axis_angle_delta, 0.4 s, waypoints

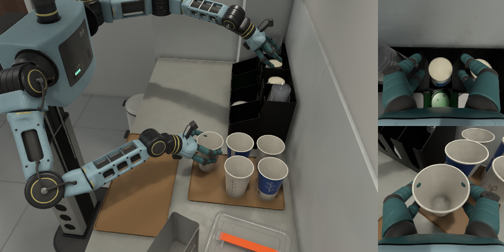R 556 -109 98, 71 50 -50, 57 -82 0, 75, tips 19 -45 131, 19 46 131, -19 43 131, -19 -43 131. L 770 264 248, 77 0 -64, 1 -100 1, 71, tips 19 44 131, 19 -44 131, -19 -41 131, -19 44 131. Base. Camera 591 -845 855, -10 74 -67, 99 13 0

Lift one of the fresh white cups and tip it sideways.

right position: 0.0 0.0 0.0; gripper: 5.9; thumb: 0.0 0.5 0.0; index: 0.0 -0.6 0.0; middle: 0.0 -0.3 0.0; ring: 0.0 0.3 0.0
left position: -0.7 0.1 1.4; gripper: 7.2; thumb: 0.0 0.0 0.0; index: 0.0 -0.1 0.0; middle: 0.0 -0.6 0.0; ring: 0.0 0.1 0.0
base: 0.0 0.0 0.0
